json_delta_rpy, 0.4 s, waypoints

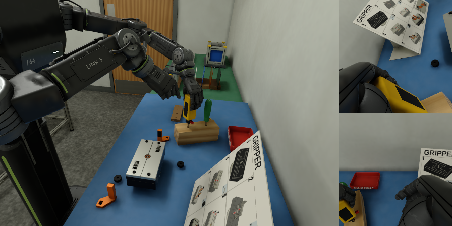R 560 -33 308, 3 62 -79, 93 -30 -20, 51, tips 13 -5 104, 13 80 107, 5 37 62, -8 34 55, -18 33 50. L 627 124 179, 0 0 -100, -59 81 0, 36, tips 14 -15 104, 17 -64 105, 3 -63 105, -10 -63 102, -23 -60 92. Base. Camera 653 -596 570, -13 85 -51, 99 16 3

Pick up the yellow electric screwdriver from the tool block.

{"right": {"position": {"x": 0.0, "y": -0.1, "z": -0.2}, "thumb": {"thumb_x": 0.0, "thumb_y": 0.5, "thumb_z": -0.4}, "index": {"index_x": 0.0, "index_y": 3.5, "index_z": -1.5}, "ring": {"ring_x": 0.0, "ring_y": -0.2, "ring_z": 0.7}, "little": {"little_x": 0.2, "little_y": 0.0, "little_z": 0.5}}, "left": {"position": {"x": 0.0, "y": -0.2, "z": 17.1}, "grip": 0.27, "thumb": {"thumb_x": 1.8, "thumb_y": -32.7, "thumb_z": -11.0}, "index": {"index_x": -0.8, "index_y": 19.0, "index_z": -5.0}, "middle": {"middle_x": 0.5, "middle_y": 11.9, "middle_z": -2.8}, "ring": {"ring_x": 0.6, "ring_y": 5.3, "ring_z": -0.9}, "little": {"little_x": 0.0, "little_y": 2.4, "little_z": 0.0}}, "base": {"forward": 0.0, "left": 0.1, "turn_left": 0.0}}
